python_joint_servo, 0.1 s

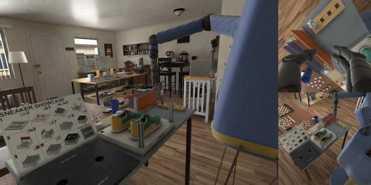R joints 119 50 -128 93 -74 18 -8, 800 -461 252, -1 2 -100, -74 68 2, 46, tips 0 -35 177, 15 33 178, -15 33 179. Torso joints 741. Base. Camera 54 610 476, 64 -74 -23, -76 -65 -4
arm.servo_j([2.072, 0.871, -2.229, 1.619, -1.287, 0.321, -0.141])
arm.gripper.move(0.046)
arm.move_thumb(0.000, -0.035, 0.177)
arm.move_index(0.015, 0.033, 0.178)
arm.move_middle(-0.015, 0.033, 0.179)
torso.move(0.741)
base.move(0.000, 0.000, 0.000)

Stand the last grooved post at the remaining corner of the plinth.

arm.servo_j([2.093, 0.921, -2.269, 1.577, -1.296, 0.321, -0.232])
arm.move_middle(-0.015, 0.034, 0.179)
torso.move(0.740)
